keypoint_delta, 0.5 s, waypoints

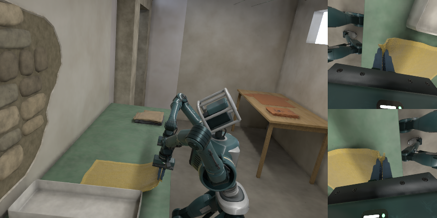R 73 752 1348, -10 99 0, 99 10 -6, 4. L 54 750 1104, -10 99 1, -99 -10 6, 4. Base. Camera 866, 3 31 95, 100 -10 0

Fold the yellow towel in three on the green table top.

R506445499502500500493499501 L505444500505501499496500499 B500500500
